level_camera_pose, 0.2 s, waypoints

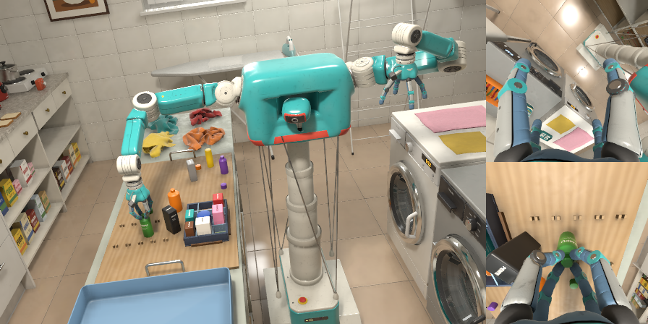R -480 890 1321, 0 100 1, -73 0 69, 16, tips 0 -14 123, 15 0 123, 0 15 123, -15 0 123. L 476 574 1392, 0 100 0, -100 0 -5, 126, tips 0 73 123, 73 0 123, 0 -73 123, -73 0 123. Base. Camera 996, -6 47 88, 99 12 0
R380722580500600501427500569016t500500500i500500500m500500500r500500500 L619643598500600500400500495126t500500500i500500500m500500500r500500500 B500500500

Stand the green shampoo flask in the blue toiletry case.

R380722580500600501427500569000t500504500i496500500m500496500r504500500
